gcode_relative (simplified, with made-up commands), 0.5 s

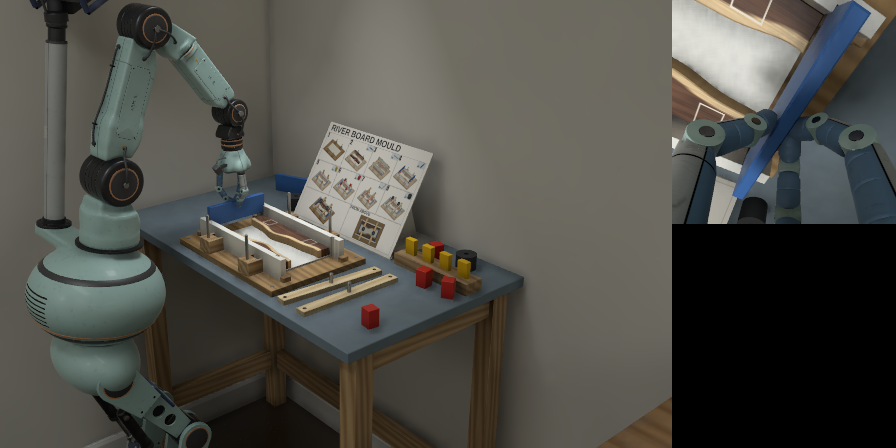R 336 3 106, -1 -5 -100, 5 100 -5, 6, tips 0 -14 146, 6 8 143, -4 8 143. Base. Camera -924 -1851 931, 61 70 -37, 75 -66 0

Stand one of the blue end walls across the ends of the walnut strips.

G91 G1 X0.0 Y0.1 Z-12.7 A0.0 B0.0 C0.0 S22.5
